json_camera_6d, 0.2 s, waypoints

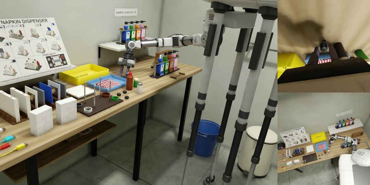R -110 -118 1752, -23 97 3, 91 22 -35, 32. Base. Camera 581, 8 -92 -38
{"arm": {"position": [-0.110, -0.118, 1.752], "rotation": [0.348, 0.057, 0.936, 0.909, 0.223, -0.352], "gripper": 0.032}, "base": [0.000, 0.000, 0.000]}

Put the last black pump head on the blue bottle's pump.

{"arm": {"position": [-0.111, -0.112, 1.752], "rotation": [0.347, 0.057, 0.936, 0.909, 0.225, -0.351], "gripper": 0.032}, "base": [0.000, 0.000, 0.000]}
